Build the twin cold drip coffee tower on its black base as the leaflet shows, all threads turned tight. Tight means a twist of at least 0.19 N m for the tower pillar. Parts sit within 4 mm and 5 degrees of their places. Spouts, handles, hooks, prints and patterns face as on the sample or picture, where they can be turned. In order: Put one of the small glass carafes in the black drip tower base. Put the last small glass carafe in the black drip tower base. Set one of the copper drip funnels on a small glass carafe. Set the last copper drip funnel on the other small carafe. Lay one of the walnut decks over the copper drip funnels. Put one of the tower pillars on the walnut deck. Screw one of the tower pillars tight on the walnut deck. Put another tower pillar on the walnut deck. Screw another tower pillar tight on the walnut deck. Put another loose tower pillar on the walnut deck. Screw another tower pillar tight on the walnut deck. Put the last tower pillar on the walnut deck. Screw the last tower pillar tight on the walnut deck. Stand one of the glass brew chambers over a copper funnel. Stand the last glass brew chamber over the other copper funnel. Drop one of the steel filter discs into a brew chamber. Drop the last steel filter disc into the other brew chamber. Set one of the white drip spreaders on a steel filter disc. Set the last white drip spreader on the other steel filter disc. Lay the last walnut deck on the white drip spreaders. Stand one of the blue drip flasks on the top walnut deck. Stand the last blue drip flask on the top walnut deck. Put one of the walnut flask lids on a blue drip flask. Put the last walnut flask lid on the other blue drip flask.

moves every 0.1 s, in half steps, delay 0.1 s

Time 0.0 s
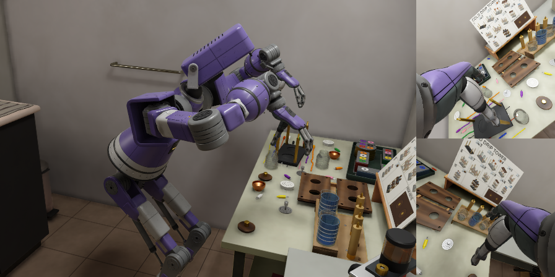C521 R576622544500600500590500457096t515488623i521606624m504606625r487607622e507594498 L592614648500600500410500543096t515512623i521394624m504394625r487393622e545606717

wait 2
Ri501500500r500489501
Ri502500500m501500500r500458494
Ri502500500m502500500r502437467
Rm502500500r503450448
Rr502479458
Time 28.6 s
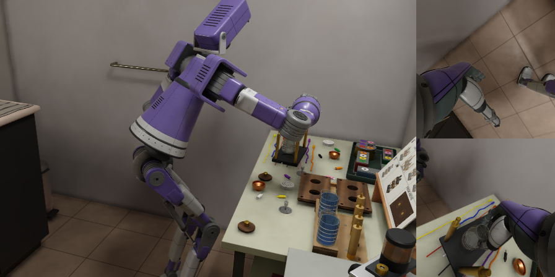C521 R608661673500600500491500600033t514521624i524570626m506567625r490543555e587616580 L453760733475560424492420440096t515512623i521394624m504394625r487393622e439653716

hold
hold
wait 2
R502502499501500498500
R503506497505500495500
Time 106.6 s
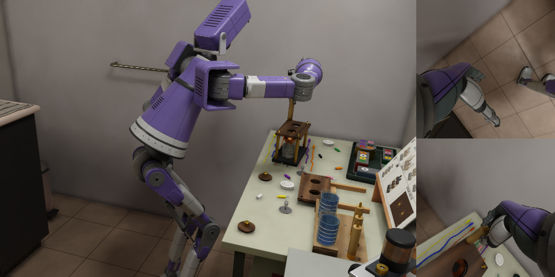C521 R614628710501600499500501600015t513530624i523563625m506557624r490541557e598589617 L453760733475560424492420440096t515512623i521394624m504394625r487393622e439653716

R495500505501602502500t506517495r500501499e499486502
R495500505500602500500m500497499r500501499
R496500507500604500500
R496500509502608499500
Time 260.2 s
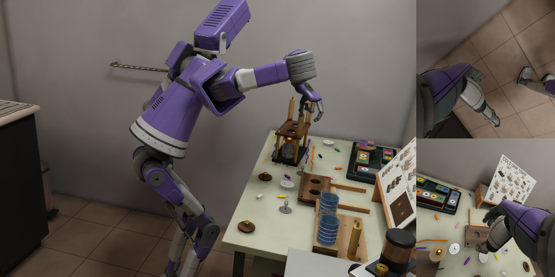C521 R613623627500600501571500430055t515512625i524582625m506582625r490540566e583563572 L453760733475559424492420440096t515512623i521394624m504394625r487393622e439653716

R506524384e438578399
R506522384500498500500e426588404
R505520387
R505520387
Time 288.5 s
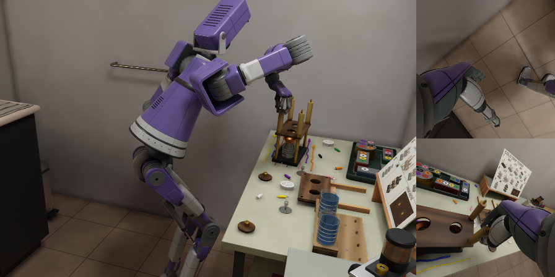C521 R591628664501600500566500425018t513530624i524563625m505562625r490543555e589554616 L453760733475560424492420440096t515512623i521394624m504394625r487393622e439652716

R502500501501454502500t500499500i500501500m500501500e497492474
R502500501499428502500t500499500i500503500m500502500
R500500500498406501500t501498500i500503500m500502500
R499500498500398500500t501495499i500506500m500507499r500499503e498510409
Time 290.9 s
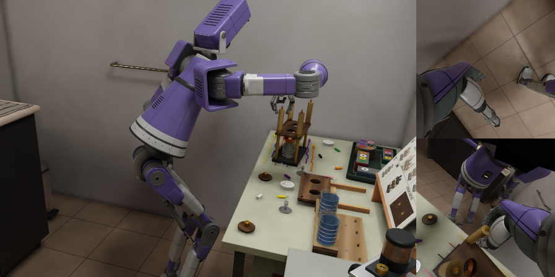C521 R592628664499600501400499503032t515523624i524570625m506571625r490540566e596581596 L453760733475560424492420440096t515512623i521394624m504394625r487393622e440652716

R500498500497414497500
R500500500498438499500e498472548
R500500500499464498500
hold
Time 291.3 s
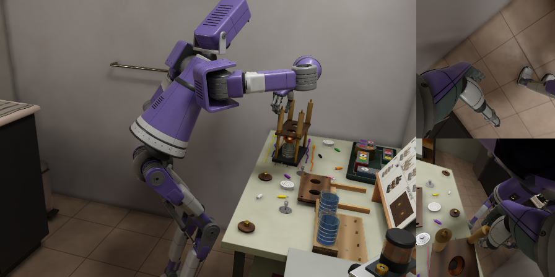C521 R592628664499600500413499450032t515523624i524570625m506571625r490540566e597578610 L453760733475560424492420440096t515512623i521394624m504394625r487393622e439652716

hold
hold
Rt500503500i500497500m500497500
Rt500505500i500495500m500495500
Rt500505500i500495500m500495500
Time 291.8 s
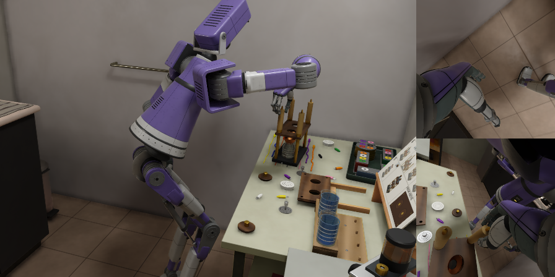C521 R592628664500600500415500448029t515525624i524569625m506569625r490540566e597576610 L453760733475560424492420440096t515512623i521394624m504394625r487393622e439652716

Rt500505500i500495500m500495500
Rt500504500i500499500m500495500
Rt500504500m500499500
Rt500502499i500497499m500498499
Rt501508498i499494499m500495498r500500498
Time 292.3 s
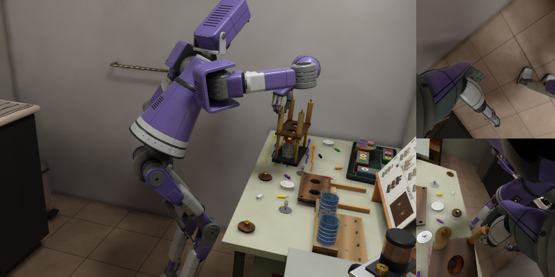C521 R592628664500600500415500448020t515530625i524565626m506565626r490540566e597576610 L453760733475560424492420440096t515512623i521394624m504394625r487393622e439652716

R500502500500504500500t501511496i499492498m500493497r500500497
R502500499500522500500m499493497r500500497
R502500499500544500500t501512497i499492498m499493498r500500497
R502500499500572500500m499493498r500500497e499498451
R500500500500594500500t502513496i498492498m500492497r500500497
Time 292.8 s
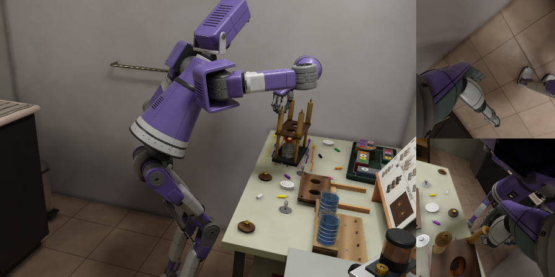C521 R592628664500600500408500462018t514531624i524564625m506564625r490540563e597577608 L453760733475560424492420440096t515512623i521394624m504394625r487393622e439652716

R500500500500606500500t503515495i498491497m500492496r500500497e489500414
R500500500502608501500t503516495i498490497r500501497
R500500500502604501500m500492497r500501497e476496409
R500500500500606500500t502516495
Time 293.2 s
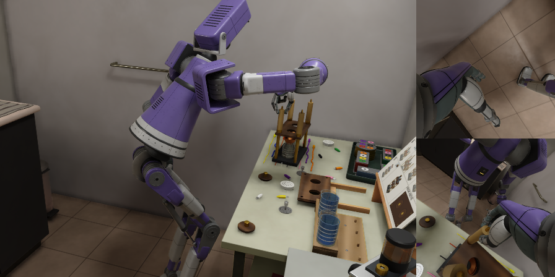C521 R592628664500600499405501530017t515531624i524563625m506563625r490541559e595577592 L453760733475560424492420440096t515512623i521394624m504394625r487393622e439652716

R501500502500606500500e462482413
R501500502502606499500r500501499
R501500502502602499500
R501500502502596501500
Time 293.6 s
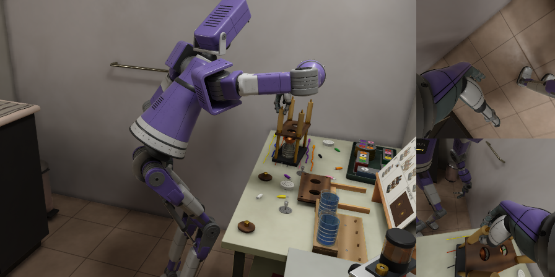C521 R592628664500600499452501587017t515531624i524563625m506562625r490542557e588574574 L453760733475559424492420440096t515512623i521394624m504394625r487393622e439653716

R501500502502590501500e471466470
R501500502500586500500e482470486
R501500502500584500500e497498495
R501502504500586500500e514526507
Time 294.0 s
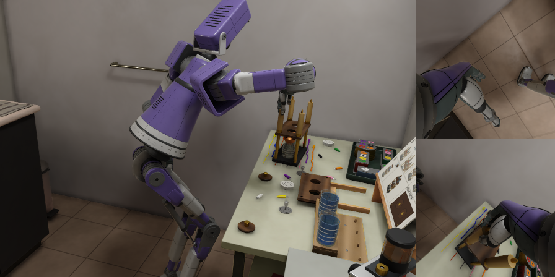C521 R592628664500600499515501599017t515531624i524563625m506562625r490542556e582568567 L453760733475560424492420440096t515512623i521394624m504394625r487393622e439652716

R503502503500594500500
R503500503500600500500
R503500503500606500500i498493498m500494498r499501500
R503500503499608498500e536460604
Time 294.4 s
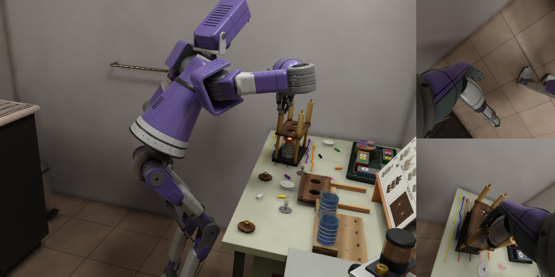C521 R591628664499600500571501571017t514530624i524562625m506562625r490542556e585570572 L453760733475560424492420440096t515512623i521394624m504394625r487393622e439652716

R503500503499608498500
R503500503498610499500e522458627
R503502503498610501500e512464621
R502502501498610499500e503468611
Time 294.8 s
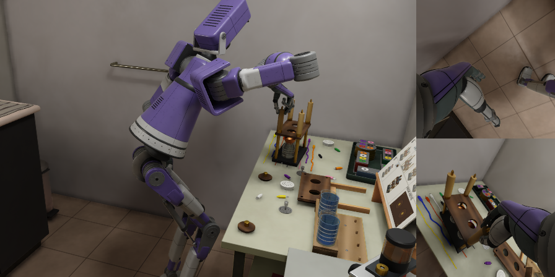C521 R591628664499600501600501503017t513530624i523562625m506562625r489543556e591563593 L453760733475560424492420440096t515512623i521394624m504394625r487393622e439652716

R502500501498606499500t506518495e489462598
R502500501498592501500e480458580
R502500501498570501500
R502500501498542501500
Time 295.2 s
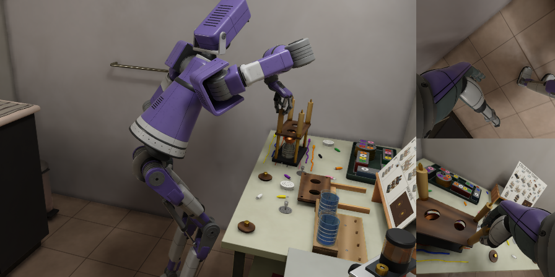C521 R591628664500600501581500442017t513530624i523562625m506562625r489543556e590555613 L453760733475560424492420440096t515512623i521394624m504394625r487393622e439652716

R502500501498518501500
hold
hold
R502500501498496501500t504511497i499495498m500496498
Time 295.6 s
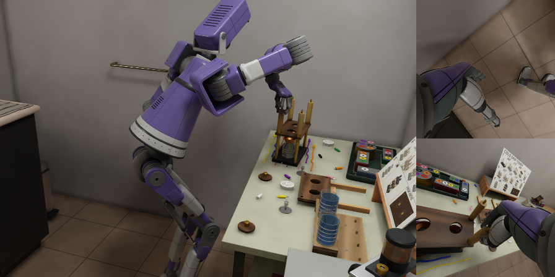C521 R591628664501600501564500423017t513530624i523562625m506562625r489543556e589554616 L453760733475560424492420440096t515512623i521394624m504394625r487393622e439652716

R502500501498490501500t501502500i500499500m500499500
R502500501499472502500t500499500i500501500m500501500
R502500501499454502500t500499500i500501500m500502500
R502502501498428501500t500499500i500502500m500502500e500494454
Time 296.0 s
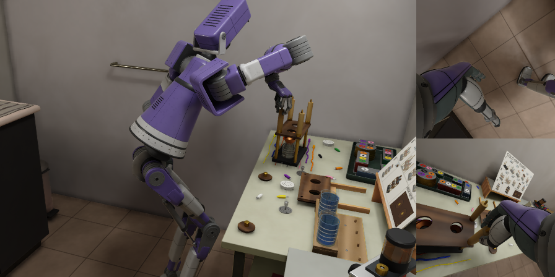C521 R592628664501600501570500429020t513529625i523563626m506564626r489543556e589554615 L453760733475560424492420440096t515512623i521394624m504394625r487393622e439652716

R500502500500406500500t500498500i500503500m500502500
R499500498500396500500t501495500i500506500m500506500r500499503e496504408
R499500498500392500500t501494500r500499505
R499500498500396500500t501497500i500504500r500499505
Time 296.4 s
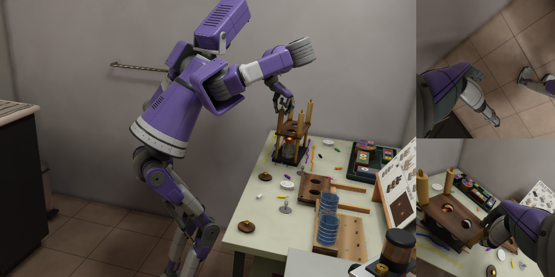C521 R592628664500600500598500482027t513525625i523567625m506567626r489543557e589554602 L453760733475559424492420440096t515512623i521394624m504394625r487393622e439652716

R499500498500396500500t501500500r501499505e488558379
R499500498500394500500r501499504
R502500499501396502500r500499504
R502500499501402502500
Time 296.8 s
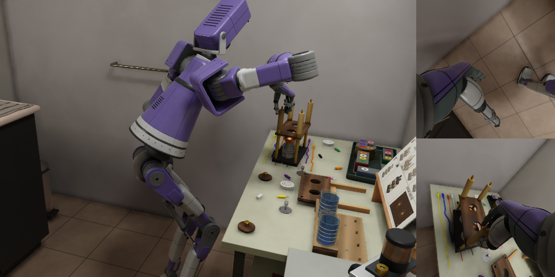C521 R592628664500600500584500554033t514523625i523571625m506571626r490541564e587563578 L453760733475560424492420440096t515512623i521394624m504394625r487393622e439652716

R502500499502410501500r500499501e476522450
R502500499502410501500
R504500501502414499500m501500500e501530487
R502500501500414500500e516548504
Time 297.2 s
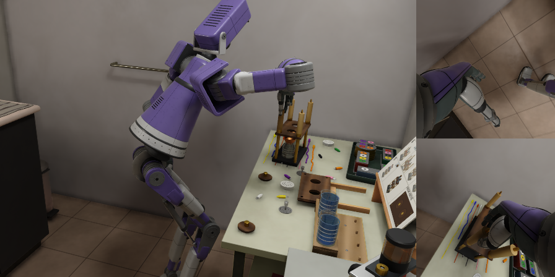C521 R592628664500600500532500595033t515523625i523571625m506571626r490540566e582569567 L453760733475560424492420440096t515512623i521394624m504394625r487393622e439652716

R502502499500408500500
R500500500500402500500
R500498500500396500500
R499500502500392500500
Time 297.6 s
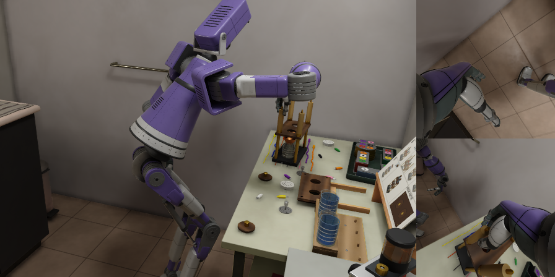C521 R592628664500600500469500595033t515523625i523571625m507571626r490540566e586577570 L453760733475560424492420440096t515512623i521394624m504394625r487393622e439653716

R499502502500392500500
R498502501500394500500e532504587
R500500500500394500500
R500500500500392500500e522492596
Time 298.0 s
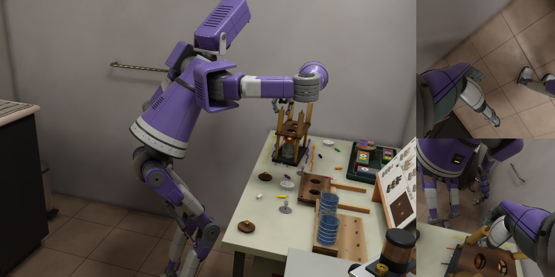C521 R592628664500600500417500556033t515523625i523571625m507571626r490540566e594581586 L453760733475560424492420440096t515512623i521394624m504394625r487393622e439652716

R500504500498394499500e515488593
R500500500497398497500
R500498500499414498500e503488565
R500502500499438498500e499480544
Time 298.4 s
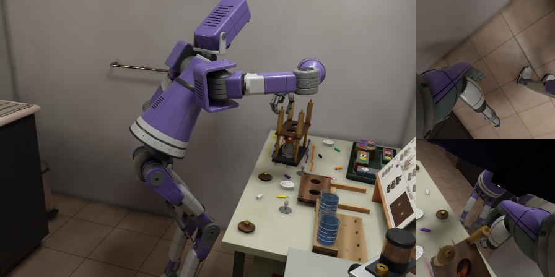C521 R592628664499600500401499484033t515523625i523571625m507571626r490540566e597580605 L453760733475560424492420440096t515512623i521394624m504394625r487393622e439652716

R502500499499466498500
hold
hold
hold
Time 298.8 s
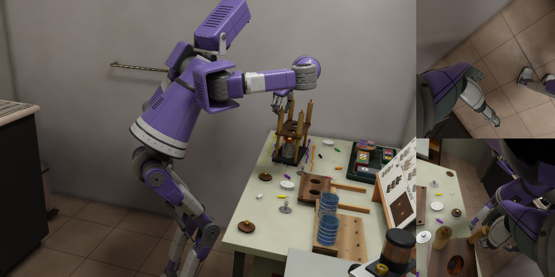C521 R592628664500600500414500448033t515523625i523571625m507571626r490540566e597577610 L453760733475560424492420440096t515512623i521394624m504394625r487393622e439653716

Rt500504500i500497500m500496500
Rt500506500i500495500m500494500
Rt500506500i500495500m500494500
Rt500505500i500495500m500494500
Rt500505500i500495500m500499500
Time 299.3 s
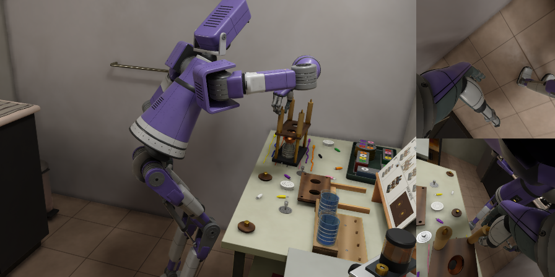C521 R592628664500600500414500448023t515528625i523567626m507566626r490540566e597577610 L453760733475560424492420440096t515512623i521394624m504394625r487393622e439653716

Rt500503500i500500499
Rt501505498i500497499m499496498
Rt501509497i499495498m499493497r500500497
R500500500500502500500
R500500500500520500500r500500497e499494488
R500500500500544500500m500494498r500500497
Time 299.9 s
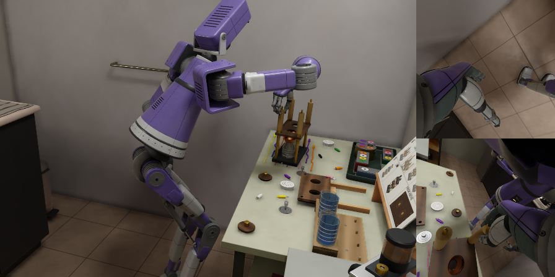C521 R592628664500600500414500449019t515531624i524565625m506564625r490540563e597577610 L453760733475560424492420440096t515512623i521394624m504394625r487393622e439653716

R500500500500574500500
R500500500500594500500t501509497i499495499r500500497e495498429
R500500500500602500500
R500500500500606500500t500508498r500501497
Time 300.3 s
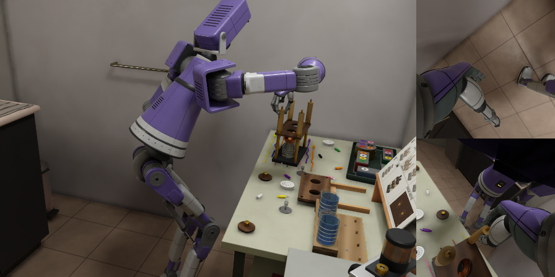C521 R592629664500600499400500493019t515531624i524565625m506564625r490540560e596577601 L453760733475560424492420440096t515512623i521394624m504394625r487393622e439653716

R501500502502606499500e475496405
R502500501502606499500
R500500500500606500500t501509498m500496499r500501499e462482413
R500500500501606502500t501511497
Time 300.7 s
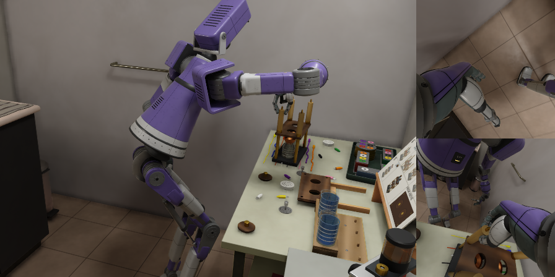C521 R592629664501600499423501564018t514530624i523564625m506562625r490541557e592576582 L453760733475560424492420440096t515512623i521394624m504394625r487393622e439652716

R501500502502602499500t502512497i499494499m500496499r500501499
R501500502502596499500t502513496i499494498m500495498r500501499e467474453
R501498502502590499500
R501500502502586501500
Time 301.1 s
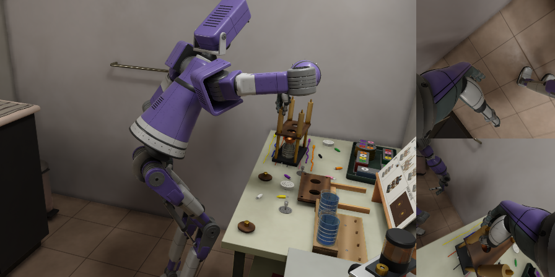C521 R592629664501600499484501599018t514530624i523564625m506562625r490542556e584572569 L453760733475560424492420440096t515512623i521394624m504394625r487393622e439652716

R499500502501584502500m500496499e497500495
R499500502500588500500e513524509
R501500504500592500500
R503500503500598500500
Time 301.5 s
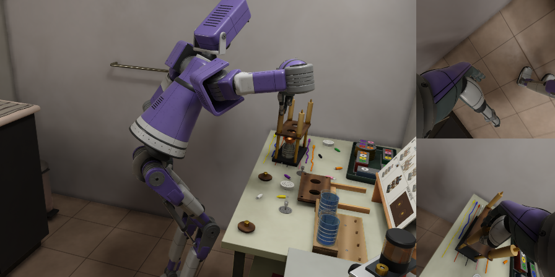C521 R592629664500600499544501590018t513530624i523563625m506562625r490543556e583571567 L453760733475560424492420440096t515512623i521394624m504394625r487393622e439652716

R501500504500604500500
R501500504499608498500t505513496e537462608
R503500503499610498500
R503500503498608501500e519456625
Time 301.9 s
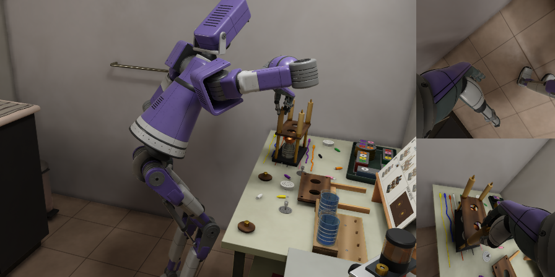C521 R591629664499600501592500539018t512530624i523563625m506562625r490543556e589567582 L453760733475560424492420440096t515512623i521394624m504394625r487393622e439652716

R503500503498608501500
R503498503498608499500t506514497i499496499e503470611
R501500504498606499500e490462600
R501498504498592501500t510514497e481456582
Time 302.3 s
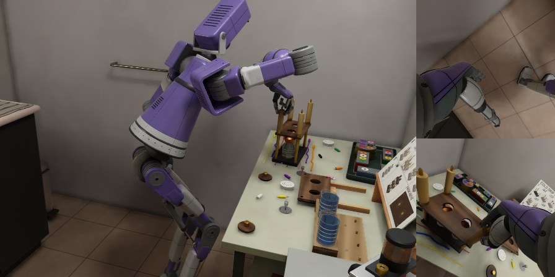C521 R592629664500600501594501466018t510530624i523562624m506562625r490543556e592560604 L453760733475560424492420440096t515512623i521394624m504394625r487393622e439652716

R503498503498570501500
R502498501498542501500
Rm499493497
R500500500498504501500
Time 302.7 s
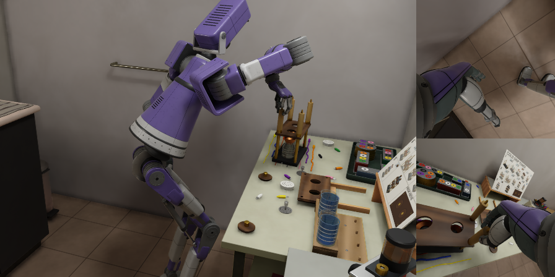C521 R592629664501600501565500424018t514530624i523562625m507564626r490543556e590555616 L453760733475560424492420440096t515512623i521394624m504394625r487393622e439652716

Rt502512497i500498500
Rt501511497m500494498
R499500498499498502500t500504499i500499500m500497499
R499500498498492501500t500499500i500500499m500501500
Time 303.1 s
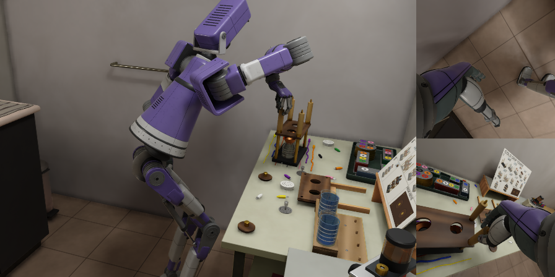C521 R592629664501600501564500423018t518531624i523562625m506564626r490543556e590555616 L453760733475560424492420440096t515512623i521394624m504394625r487393622e439652716

R500500500500478500500t500499500i500501500
R500500500500458500500t500499500i500502500m500502500e496492478
R500500500500434500500t500498500i500503500m500503500
R499500498500414500500t499495500i500505500m500505500
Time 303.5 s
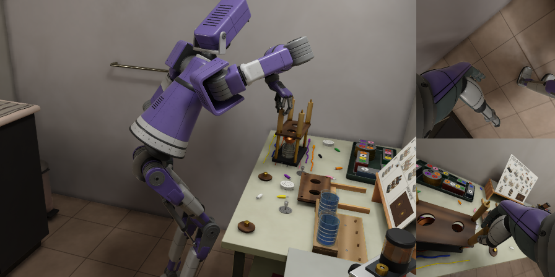C521 R592629664500600500575500434021t518529625i523563625m506565626r490543556e590554614 L453760733475560424492420440096t515512623i521394624m504394625r487393622e439652716

R499498498500418500500t498494499i500505500m500505499r500498505e498500432
R499500498500434500500t498496500r500499505
R500500500500460500500i500502501r500499505
Rt499500500r500499505
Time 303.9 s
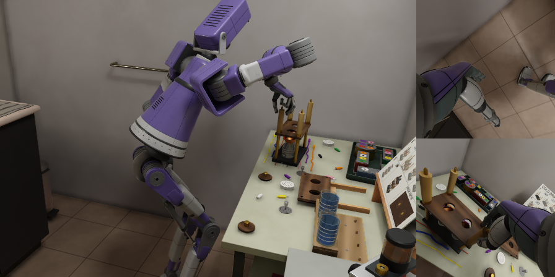C521 R592629664500600500599500484032t517523624i523569625m506571625r490541560e589554601 L453760733475560424492420440096t515512623i521394624m504394625r487393622e439652716

Ri500501500r500499505
hold
Rt499502500i500498500m500498500r500500502
R501500502t499505500i500496500m500495500
